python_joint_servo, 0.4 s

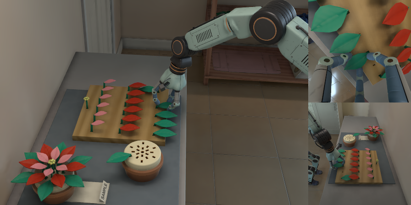R joints 35 50 71 19 42 10, 546 -355 56, 23 1 -97, 52 -84 12, 42, tips 0 -30 146, 25 14 147, -25 15 147. Torso joints 254. Base. Camera 514 913 976, 5 -81 -59, -100 -7 2
arm.servo_j([0.607, 0.876, 1.241, 0.340, 0.736, 0.174])
arm.gripper.move(0.042)
arm.move_thumb(0.000, -0.030, 0.146)
arm.move_index(0.025, 0.014, 0.147)
arm.move_middle(-0.025, 0.015, 0.147)
torso.move(0.254)
base.move(0.000, 0.000, 0.000)

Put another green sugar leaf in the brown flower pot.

arm.servo_j([0.607, 0.872, 1.226, 0.325, 0.764, 0.191])
arm.gripper.move(0.039)
arm.move_thumb(0.000, -0.029, 0.147)
arm.move_index(0.024, 0.014, 0.146)
arm.move_middle(-0.022, 0.013, 0.147)
